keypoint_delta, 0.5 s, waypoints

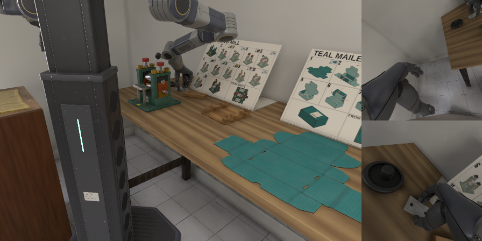R 7 394 1316, 0 100 0, 59 0 81, 35, tips 15 22 124, 23 72 126, 7 72 125, -10 40 63, -21 39 57. L -585 169 1191, 0 100 0, -44 0 -90, 84, tips 15 3 124, 24 -96 126, 7 -96 125, -10 -40 66, -22 -40 59. Base. Camera 411, 0 41 91, 100 0 0

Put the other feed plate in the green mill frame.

R481447462511500519490501482t502519496i499491498m499491497r500500496l500501497 L500500500502500504498500496t500501500i500500500m500500500r500500500l501500499 B500500500
